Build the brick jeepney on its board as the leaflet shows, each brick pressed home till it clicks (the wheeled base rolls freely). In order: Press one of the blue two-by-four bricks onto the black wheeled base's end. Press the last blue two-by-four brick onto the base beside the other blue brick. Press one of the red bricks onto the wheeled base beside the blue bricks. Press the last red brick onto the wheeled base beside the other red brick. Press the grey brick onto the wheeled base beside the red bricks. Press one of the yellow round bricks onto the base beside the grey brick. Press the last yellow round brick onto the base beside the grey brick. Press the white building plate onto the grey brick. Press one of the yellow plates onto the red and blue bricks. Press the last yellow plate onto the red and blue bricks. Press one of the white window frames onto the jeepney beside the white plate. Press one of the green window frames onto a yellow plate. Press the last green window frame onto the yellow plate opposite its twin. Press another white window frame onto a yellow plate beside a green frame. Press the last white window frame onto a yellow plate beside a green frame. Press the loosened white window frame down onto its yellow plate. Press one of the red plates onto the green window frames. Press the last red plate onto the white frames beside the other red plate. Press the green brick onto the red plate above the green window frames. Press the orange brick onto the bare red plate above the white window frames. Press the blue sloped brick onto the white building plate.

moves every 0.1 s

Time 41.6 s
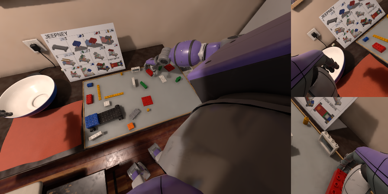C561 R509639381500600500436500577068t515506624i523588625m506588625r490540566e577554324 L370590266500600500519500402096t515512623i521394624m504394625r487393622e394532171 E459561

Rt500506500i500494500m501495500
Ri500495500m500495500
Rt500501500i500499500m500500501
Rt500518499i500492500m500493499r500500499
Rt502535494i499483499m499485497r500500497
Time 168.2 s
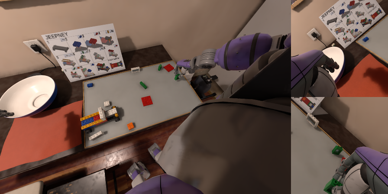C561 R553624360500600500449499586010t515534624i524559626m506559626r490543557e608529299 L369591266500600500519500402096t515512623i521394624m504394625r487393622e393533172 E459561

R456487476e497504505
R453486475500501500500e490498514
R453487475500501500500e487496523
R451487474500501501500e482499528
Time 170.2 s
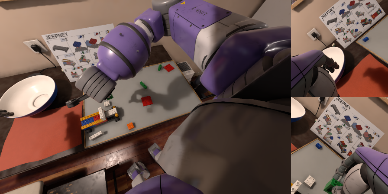C561 R453597307499600502456497590010t515534624i524559626m506559626r490543557e515532336 L369591266500600500519500402096t515512623i521394624m504394625r487393622e393533172 E459561

R453506475e451510478
R457517476500501501500t500517494i498490496r500501499e456515476
R463527480e466524476
R474533486e479528481
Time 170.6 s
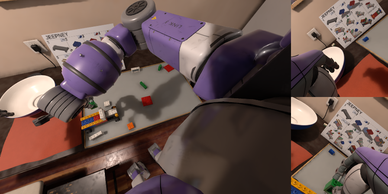C561 R433605296498600502458498591010t514533624i524558625m506559626r490544556e495541324 L369591266500600500519500402096t515512623i521394624m504394625r487393622e394533172 E459561

R486532493e489523487
R494529497
R498522499
R499511500t503518494i498492497
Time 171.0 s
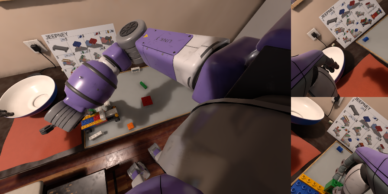C561 R430615294498600502457497590010t513533624i524558625m506559626r490544556e493546322 L369591266500600500519500402096t515512623i521394624m504394625r487393622e394533172 E459561

R500504501
hold
hold
hold
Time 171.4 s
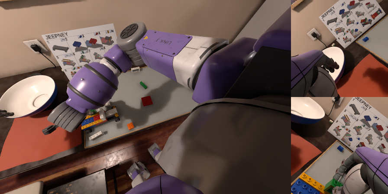C561 R430616294498600502457497590010t514533624i524558625m506559626r490544556e493547322 L369591266500600500519500402096t515512623i521394624m504394625r487393622e394533172 E459561

R500502500500503500500
R500503500500505499500
R500504500500504499500
R500503500
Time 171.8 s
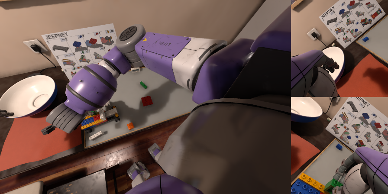C561 R430617294499600502462497592010t514533624i524558625m506559626r490544556e493548320 L369591266500600500519500402096t515512623i521394624m504394625r487393622e394533172 E459561

R500502500
hold
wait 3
R500501500
R499503500
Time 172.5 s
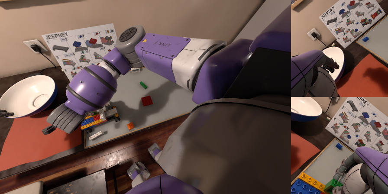C561 R430618294499600502462497592010t514533624i524558625m506559626r490544556e493549320 L369591266500600500519500402096t515512623i521394624m504394625r487393622e394533172 E459561

R499503501
hold
R501500500
R501500498t504518494
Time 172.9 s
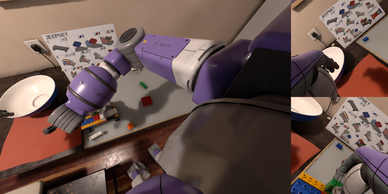C561 R430618295499600502462497592010t514533624i524558625m506559626r490544556e493549320 L369591266500600500519500402096t515512623i521394624m504394625r487393622e394533172 E459561

R500501499
R499501501
R500502501
hold
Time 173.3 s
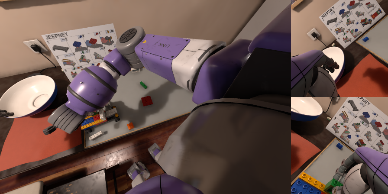C561 R430618295499600502462497592010t515533624i524558625m506559625r490544556e493549320 L369591266500600500519500402096t515512623i521394624m504394625r487393622e394533172 E459561

R500502500
R500502500
hold
hold
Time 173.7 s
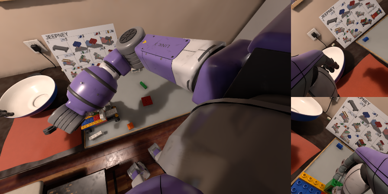C561 R430618294499600502462497592010t515533624i524558625m506559625r490544556e492549320 L369591266500600500519500402096t515512623i521394624m504394625r487393622e393533172 E459561

R500503500t504524491i498488496m500489495
R500504500t504525491
R501505499
R501505499i498487495
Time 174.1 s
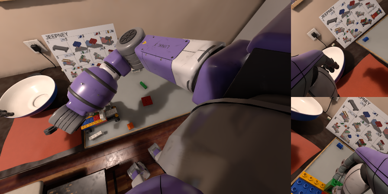C561 R430619294498600502462497592010t515534624i524559625m507559625r490544556e492550320 L369591266500600500519500402096t515512623i521394624m504394625r487393622e393533172 E459561

R500505500
R500504500
R501502500
R501500500
